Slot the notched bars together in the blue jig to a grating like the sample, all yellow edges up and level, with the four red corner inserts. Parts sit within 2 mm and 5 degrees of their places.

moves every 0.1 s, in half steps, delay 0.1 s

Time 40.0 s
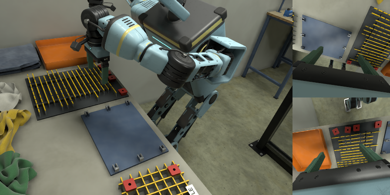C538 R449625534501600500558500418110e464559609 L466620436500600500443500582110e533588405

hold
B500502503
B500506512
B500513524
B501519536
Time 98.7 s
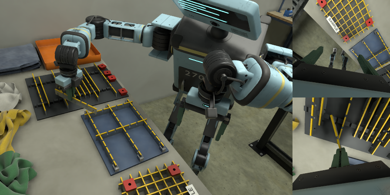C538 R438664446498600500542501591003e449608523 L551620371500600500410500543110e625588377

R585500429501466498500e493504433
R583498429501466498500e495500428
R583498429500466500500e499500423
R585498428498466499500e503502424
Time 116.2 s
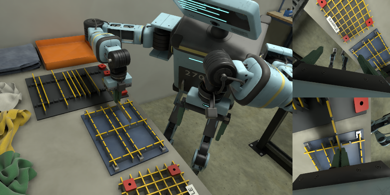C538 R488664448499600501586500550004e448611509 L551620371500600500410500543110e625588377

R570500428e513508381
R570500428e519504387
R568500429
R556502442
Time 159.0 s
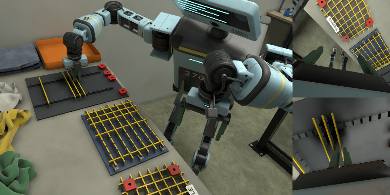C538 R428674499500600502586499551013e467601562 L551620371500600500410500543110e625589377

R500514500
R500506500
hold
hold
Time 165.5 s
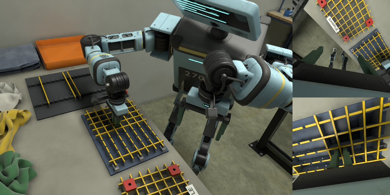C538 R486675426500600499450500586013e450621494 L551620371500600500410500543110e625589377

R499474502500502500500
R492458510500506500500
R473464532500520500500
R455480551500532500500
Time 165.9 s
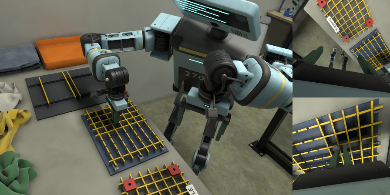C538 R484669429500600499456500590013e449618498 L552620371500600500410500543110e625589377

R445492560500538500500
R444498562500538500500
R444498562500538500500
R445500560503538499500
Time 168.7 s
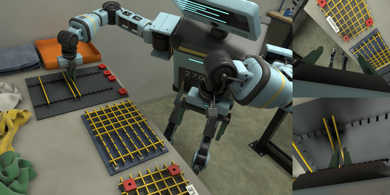C538 R423672496499600501586500551013e465601559 L551620371500600500410500543110e625589377

R501526496
R500516500
R500506500
hold
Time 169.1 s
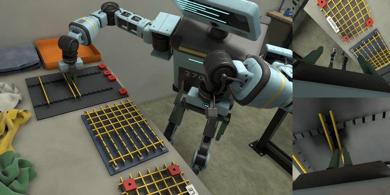C538 R423676496499600501586500551013e464601558 L551620371500600500410500543110e625589377

hold
R500500500500500500487
hold
hold
hold
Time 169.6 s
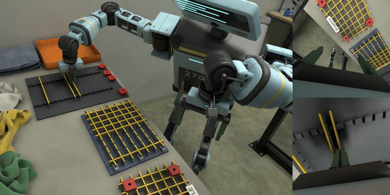C538 R423676496499600501586500551004e464601558 L551620371500600500410500543110e625589377

R500494500
R500470500
R504448495500498500500e505506508
R519446477500488500500e501506503
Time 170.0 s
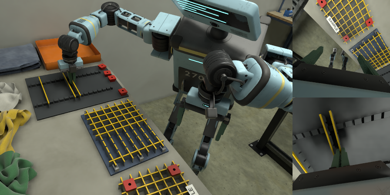C538 R423672496499600501586500551003e465601559 L551620371500600500410500543110e625589377

R535460458500476500500
R550478442500468500500
R556490431500466500500
R559496430500464500500
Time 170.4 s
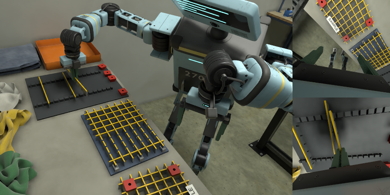C538 R432664486499600501575500566003e462602555 L551620371500600500410500543110e625589377

R561498429500462500500
R560498431500464500500
R559500430501464498500
R559500430499464497500
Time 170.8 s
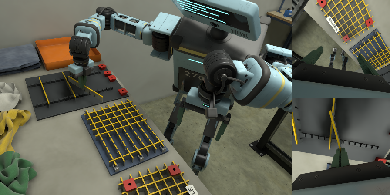C538 R443664472498600501557500582003e457605548 L551620371500600500410500543110e625589377

R559498428498462499500
R559498430500464500500
R560498431500464500500
R559498430500464500500e482516425
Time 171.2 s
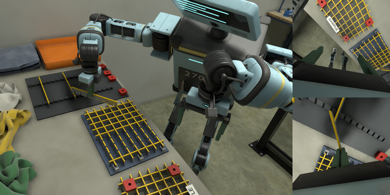C538 R458664455499600501528500596003e450611530 L551620371500600500410500543110e625589377

R559498430498462499500
R559498430498464499500
R560500431500464500500
R559500430500464500500
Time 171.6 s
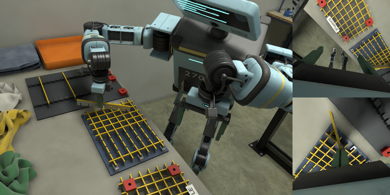C538 R470664440499600500500500600003e448615511 L551620371500600500410500543110e625589377

R559500430500464500500
R561498429500462500500e511508408
R560498431500464500500
R559500430498464499500
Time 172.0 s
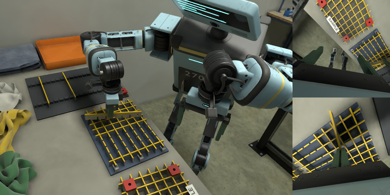C538 R484664424499600500472500596003e451618491 L551620371500600500410500543110e625589377

R554502437498466499500
R542506452500474500500
R527508469500484500500
R512506485498492499500
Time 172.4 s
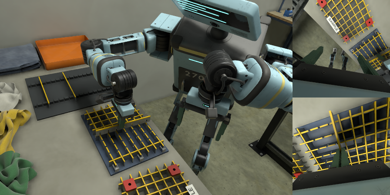C538 R494665412499600500451500587003e455620477 L551620371500600500410500543110e625589377

hold
R500498500500500500500
hold
R502500501
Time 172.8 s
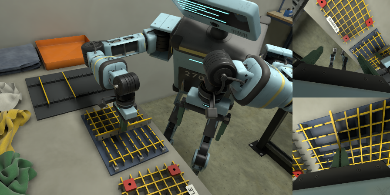C538 R495666411499600499449500586003e455620477 L551620371500600500410500543110e625589377

R501508503
R501518503503500499500
R500524500
R500528500
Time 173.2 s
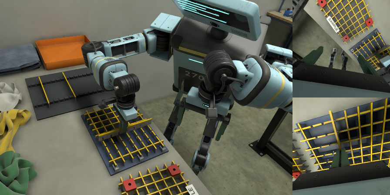C538 R495669411499600500449500586003e456621477 L551620371500600500410500543110e625589377

R500528500
R500524500
R500518500
R500512500
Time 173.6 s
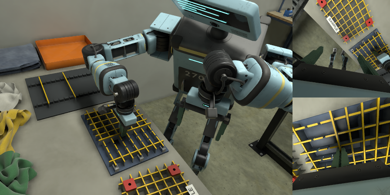C538 R495675411499600500449500586003e456624477 L551620371500600500410500543110e625589377

R502506501
hold
hold
R500498500
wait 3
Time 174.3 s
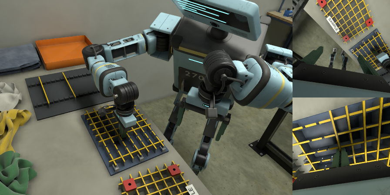C538 R495675411499600500449500586003e456624477 L551620371500600500410500543110e625589377

R500500500500500500514
R500500500500500500510
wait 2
R500498500
R500480500
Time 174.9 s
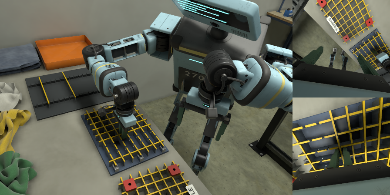C538 R495675411499600500449500586013e456624477 L551620371500600500410500543110e625589377

R498458506500502500500
R477460528500516500500
R450476552500530500500
R439490565500534500500
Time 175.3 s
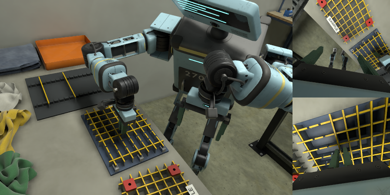C538 R492668415499600500457500590013e453621484 L552620371500600500410500543110e625589377

R438496566500534500500
R438498566500536500500
R438500566500536500500
R436500566500536500500
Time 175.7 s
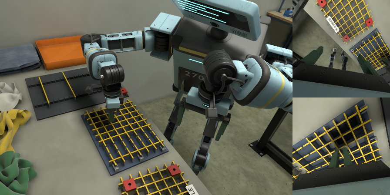C538 R478667429499600500482500598013e449619503 L551620371500600500410500543110e625589377

R436500568500536500500
R438500566501536498500
R438500566501536498500
R437500564502534501500
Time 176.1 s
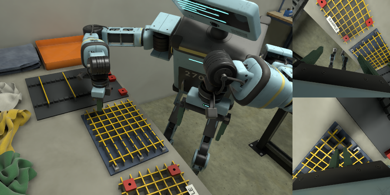C538 R464667444500600500510500599013e449614522 L551620371500600500410500543110e625589377

R438500566502534501500
R438500568500536500500
R436500568500536500500
R436500566500536500500
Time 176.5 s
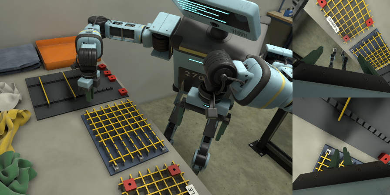C538 R450667459500600500536500593013e453609538 L551620371500600500410500543110e625589377

R438500566500536500500
R438500566502536501500
R438500566502536501500e520490544
R438502566499534502500e521494540
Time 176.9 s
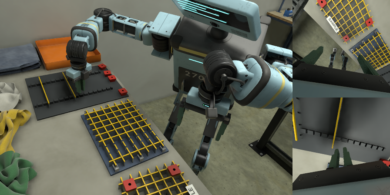C538 R437667474500600501560499580013e458604548 L551620371500600500410500543110e625589377

R436500566499534502500e520488533
R438502566500536500500
R440502563500534500500
R453504551500528500500
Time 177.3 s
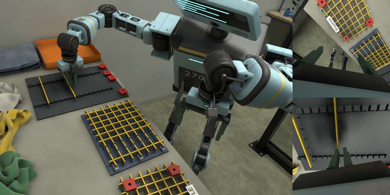C538 R423668488500600501579500561013e462602555 L551620371500600500410500543110e625589377

R467504537502520501500
R482504519502510501500
hold
R500500500
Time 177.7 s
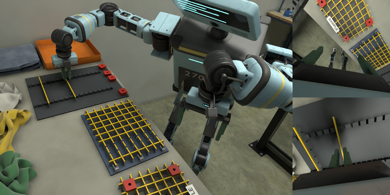C538 R417668495500600501586500551013e462601556 L551620371500600500410500543110e625589377

hold
R500502500
R503514493
R507528488
R506532489499500502500
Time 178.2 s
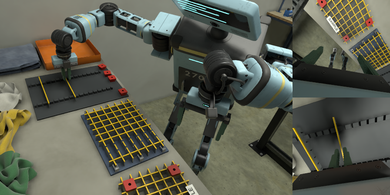C538 R417670494500600502586500551013e461602555 L551620371500600500410500543110e625589377

R501528496
R500518500
R500508500
hold
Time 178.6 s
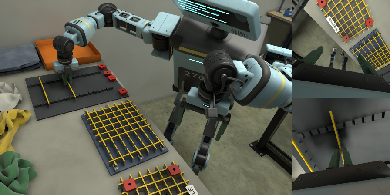C538 R418676493499600501586500551013e461602554 L551620371500600500410500543110e625589377

hold
R500500500500500500487
hold
hold
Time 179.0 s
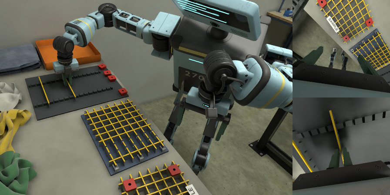C538 R418676493499600501586500551004e461602554 L551620371500600500410500543110e625589377

hold
R500498500
R500476500
R503450499
R518446481498490499500
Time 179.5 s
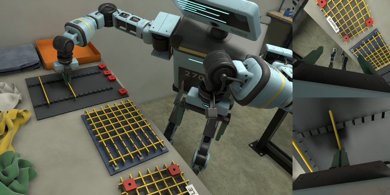C538 R418672493499600501586500551003e462601555 L551620371500600500410500543110e625589377

R540454457500478500500
R556472438500468500500
R563488430501464498500
R566496429501464498500
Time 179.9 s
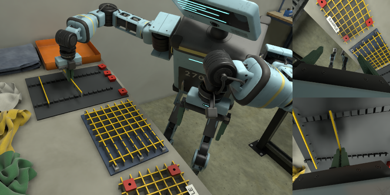C538 R427664483498600501575501566003e459602551 L551620371500600500410500543110e625589377

R567498425500464500500
R567498425500464500500
R566500427500464500500
R568500428498462499500
